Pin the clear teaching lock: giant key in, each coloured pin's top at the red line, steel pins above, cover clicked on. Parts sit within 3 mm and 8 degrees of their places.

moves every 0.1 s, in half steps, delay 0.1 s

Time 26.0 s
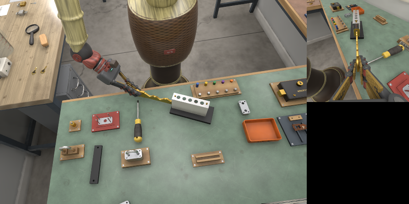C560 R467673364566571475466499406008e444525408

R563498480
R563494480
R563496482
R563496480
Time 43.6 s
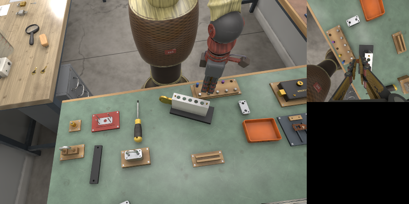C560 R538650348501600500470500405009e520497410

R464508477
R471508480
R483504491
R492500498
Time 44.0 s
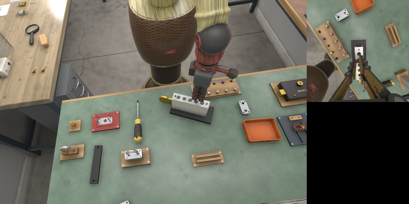C560 R530652342500600500466500406009e516500405

hold
hold
hold
hold
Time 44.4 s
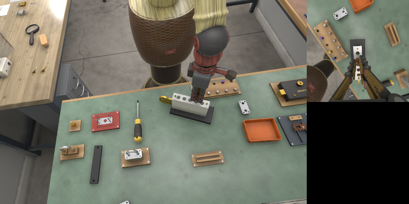C560 R529653341500600500466499406009e516500405

hold
hold
R497508504
R495518503
R496522501
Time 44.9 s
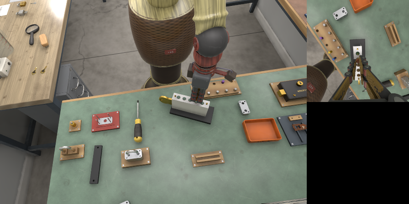C560 R529654342500600500466500406009e516501404

R498518500
R498510502498502500500
R498502502
hold
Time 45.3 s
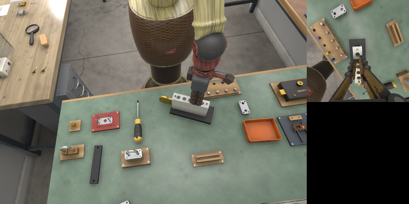C560 R529658341500600499465499406009e517503402

hold
R498496502500498500510
hold
hold
hold
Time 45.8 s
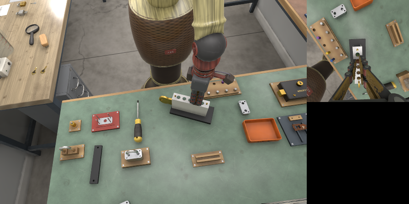C560 R529658341500600499466499406009e517503402

hold
hold
hold
hold
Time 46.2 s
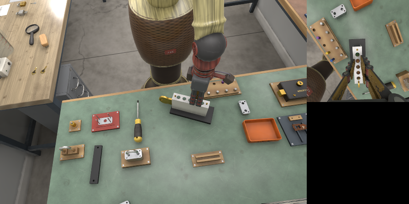C560 R529658341500600499466499406019e517503402

R499474506500500500505
R500454510
R504458523500488498500
R506480542500474498500
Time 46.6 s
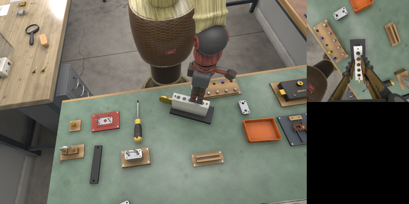C560 R529652342500600499467499406021e516500405

R508494551500466500500
R510500553502464500500
R510506551502464500500
R508510551502466500500
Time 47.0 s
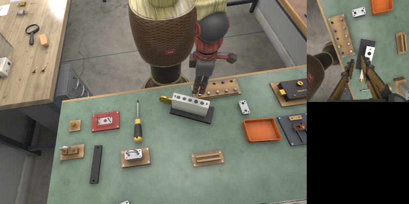C560 R532651353500600499491499400024e517496411

R510520555500472500500
R511532559500480498500
R511550559500490498500
R510562555
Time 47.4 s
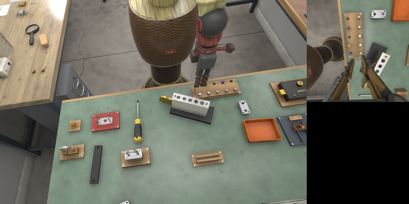C560 R534657364500600499509499400024e519496413

R506562544502500500500
R502552529
R501540515
R499530506
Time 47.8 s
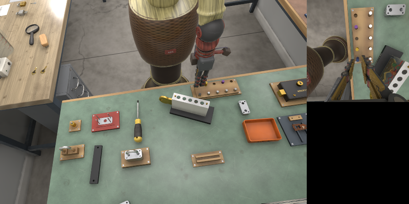C560 R536670372500600501510501400024e524502407

R498516502
hold
hold
R497496504498500500476
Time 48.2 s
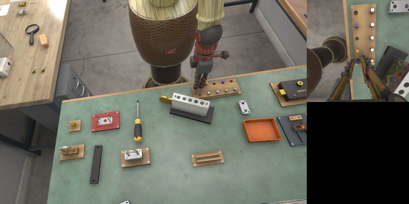C560 R536674372500600500510500400024e525506404

hold
R498496502
hold
hold
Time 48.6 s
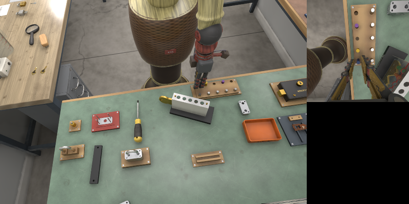C560 R536674372500600500510500400024e525506405

hold
hold
hold
hold
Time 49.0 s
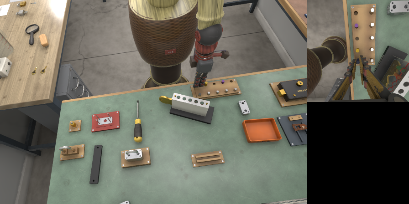C560 R536674372500600500510500400010e525506405

hold
hold
hold
R498476502
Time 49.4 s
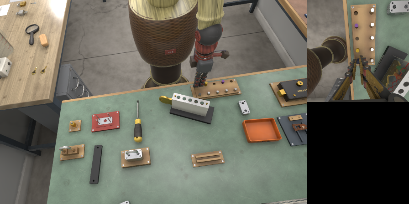C560 R536674372500600500510500400009e525506405

R496450499
R494426491
R489412482
R484408468
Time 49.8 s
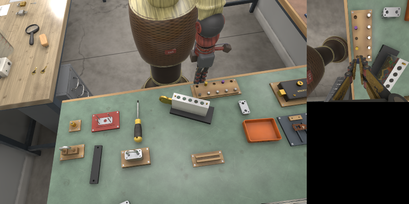C560 R535663371500600499510499400009e522499411

R479416459502504500500
R480442455502518500500
R482466458500530500500
R479486459500536500500
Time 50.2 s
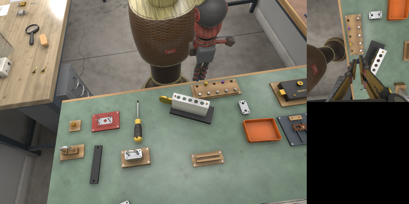C560 R532648363500600500501500400009e517492419

R478492455498538500500
R478498457498536502500
R478498457498532502500
R479502461498524500500
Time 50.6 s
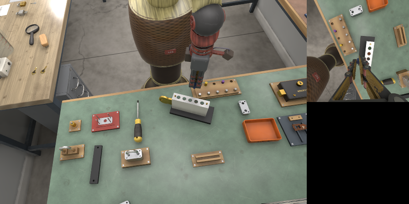C560 R528647353500600500475500403009e514493415

R480506466500516500500
R484506468
R485506471
R489504484
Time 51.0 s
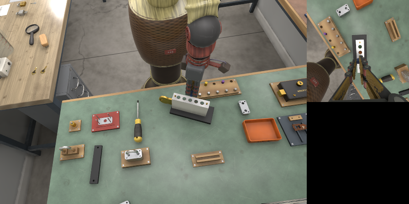C560 R524649345500600500465500406009e513497410

R494500497
hold
hold
hold
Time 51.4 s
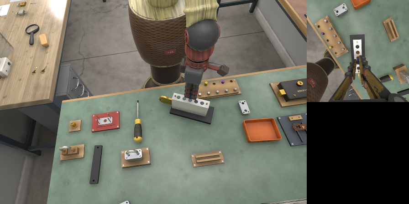C560 R523649344500600500465499406009e513498408

hold
hold
hold
hold
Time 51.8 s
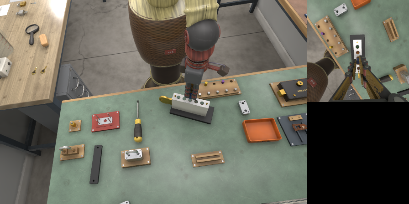C560 R523649344500600500465500406009e513498408

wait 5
R498508502
R500520502
R500526502
R498524502498500500500
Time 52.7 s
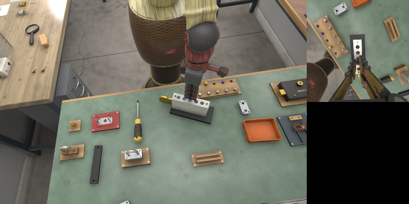C560 R524652344500600500465500406009e513499407

R497522504
R498520502
hold
R498500502
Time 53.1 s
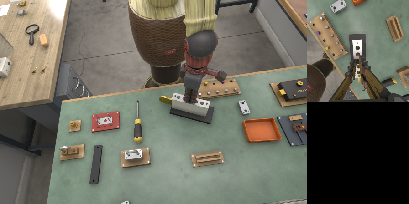C560 R524657344500600499465499406009e514502404

hold
hold
R498496502500500500510
hold
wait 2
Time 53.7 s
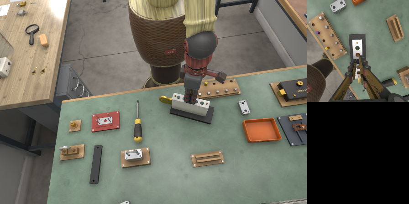C560 R524658344500600499465499406009e514502403

hold
hold
hold
hold
